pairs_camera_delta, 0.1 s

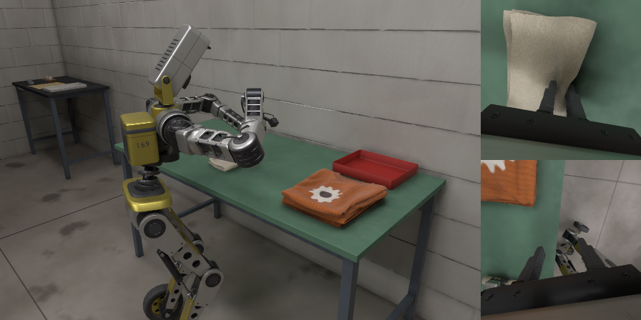R 51 -22 1351, 2 93 36, -44 33 -83, 59. L -5 14 1848, -23 72 65, 56 65 -52, 18. Base. Camera 1506, -2 -93 -36

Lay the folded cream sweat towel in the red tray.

R: position x=+0 y=+0 z=+0 | L: position x=-3 y=+2 z=+3 rotation rx=+4.2 ry=-1.3 rz=+3.2 grip=-7 | base forward=+0 left=+0 turn_left=+0.0
